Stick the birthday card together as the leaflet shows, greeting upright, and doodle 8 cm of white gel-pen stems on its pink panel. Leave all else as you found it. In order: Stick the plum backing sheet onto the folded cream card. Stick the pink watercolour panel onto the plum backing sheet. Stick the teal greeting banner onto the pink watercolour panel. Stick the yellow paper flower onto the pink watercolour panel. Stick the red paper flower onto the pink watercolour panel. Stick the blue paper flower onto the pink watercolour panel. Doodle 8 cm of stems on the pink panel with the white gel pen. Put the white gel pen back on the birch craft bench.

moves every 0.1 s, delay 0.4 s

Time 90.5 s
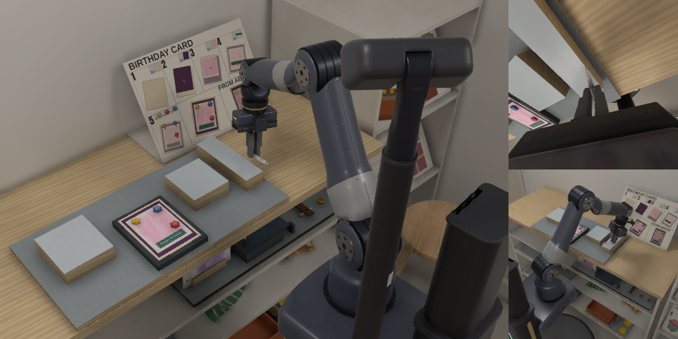C540 R496765581497596473593512535008e532666532

R462496457486511498500
R462496458486511498500
R462496458486511498500
R462496458486511498500
R462496458486511498500
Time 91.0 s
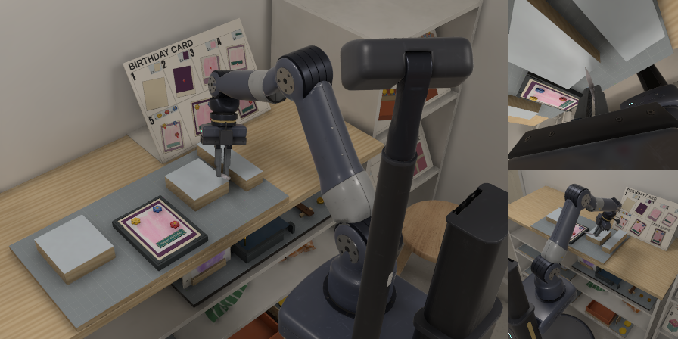C540 R475763558495587450598514513008e522669530

R462497460486511498500
R465501463486511498500
R467505466486511498500
R471509471487510498500
R475510475489510499500
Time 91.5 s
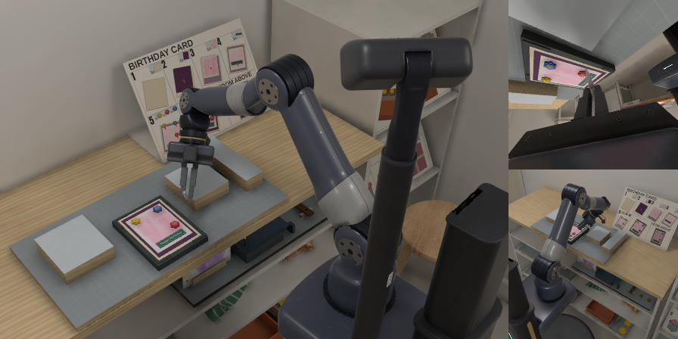C540 R456761538488573433599509492008e515672528

R485507486493506500500
hold
R501500501500501500500
hold
hold
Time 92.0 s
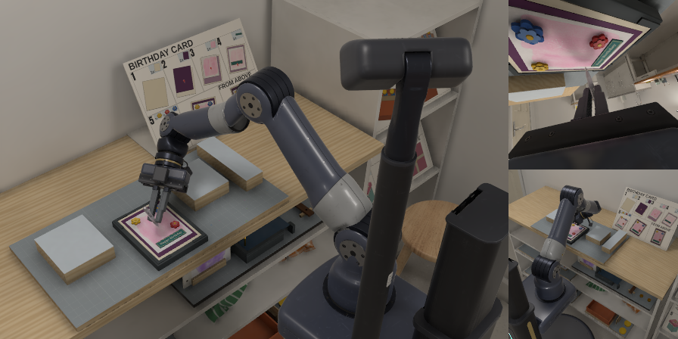C540 R438765520476555420596500472008e504679526

hold
hold
hold
R502499500
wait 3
R501504500
R501507499500499501500
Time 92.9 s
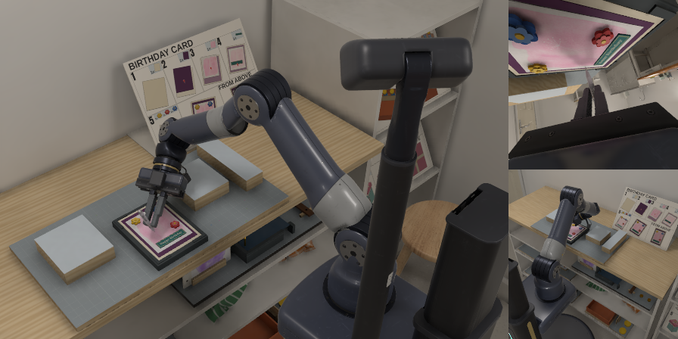C540 R438765520476555420596499470008e504679527

R501506499
R501503500
hold
R502500500
hold
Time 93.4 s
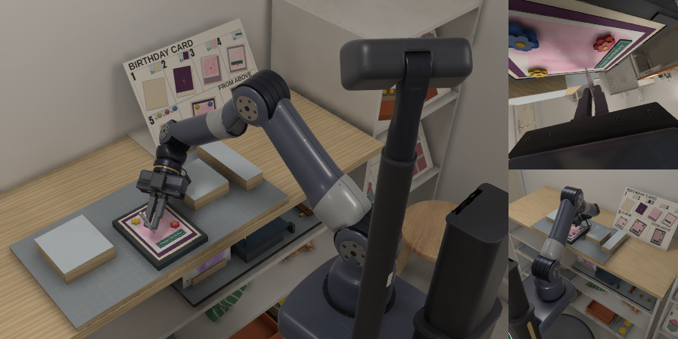C540 R438767520476555420596500471008e504681527

R501500499
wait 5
R498500501
R495500503
R494500503
R494500503
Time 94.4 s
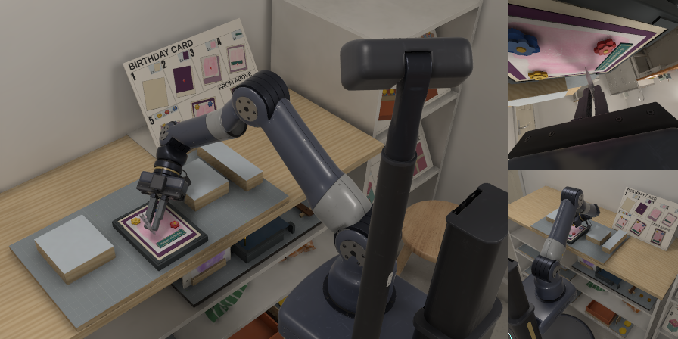C540 R438768520476555420596500471008e503681527

R494500504
R495500504
R494500504
R494500505
R495500505
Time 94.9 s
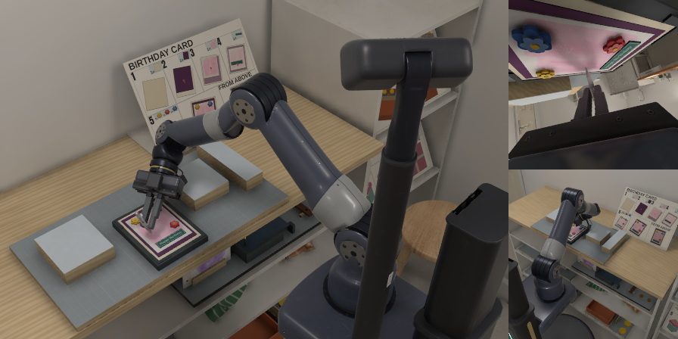C540 R435768521476554420596500471008e502683528

R495500505
R495500505
R495500505
R495500505
R496501505
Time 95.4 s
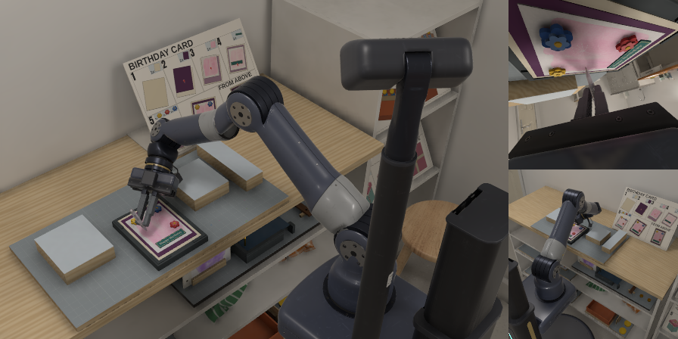C540 R432768524476555420596500471008e500686529

R496500505
R496500505
R497501504
R500500501
R501497500
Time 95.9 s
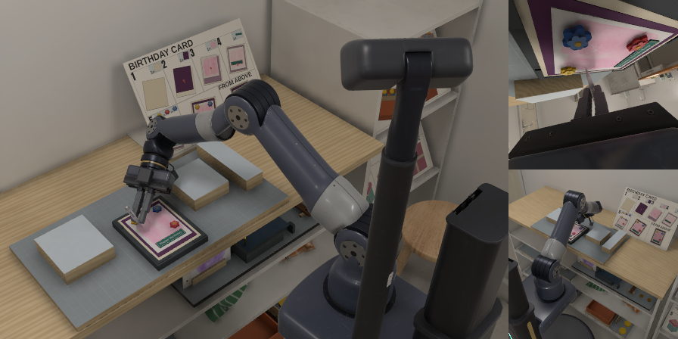C540 R429768526476554419596500471008e499689531

R503494500
R513493501
R524494503
R529496504
R529500503
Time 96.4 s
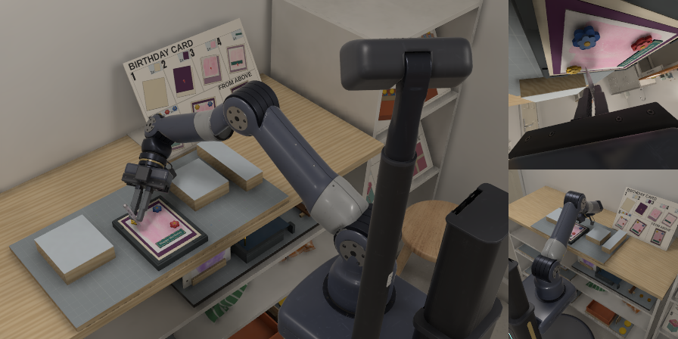C540 R428768527476555420596500471008e499689531

R524503502
R518504502
R510504501
hold
R501501499
